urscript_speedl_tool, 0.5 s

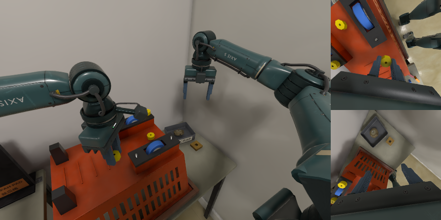R 128 295 530, 0 100 -1, 100 0 -9, 83. L -135 317 250, 1 100 1, -14 1 -99, 27. Base. Camera 663, 0 57 82, 100 0 0

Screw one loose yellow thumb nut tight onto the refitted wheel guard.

speedl(in_tool([0.000, 0.000, 0.000, 0.00, 0.00, 0.00]), a=5) # right
rq_move(62) # right
speedl(in_tool([0.078, -0.067, -0.016, -0.01, -0.01, -0.51]), a=5) # left
rq_move(200) # left
set_base([0.000, 0.000, 0.000])
